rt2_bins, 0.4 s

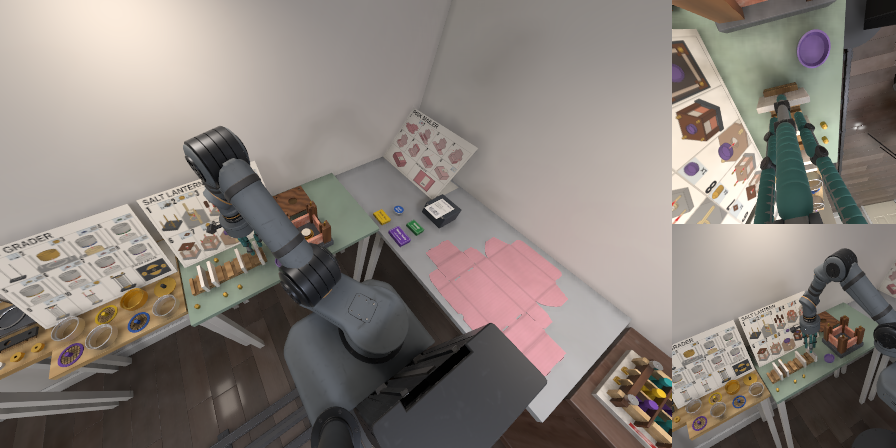R 546 173 86, 0 0 -100, -87 -49 0, 33. Base. Camera 3 130 839, 50 -31 -81, -52 -85 0

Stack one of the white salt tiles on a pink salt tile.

0 127 129 125 128 128 128 190 128 128 128
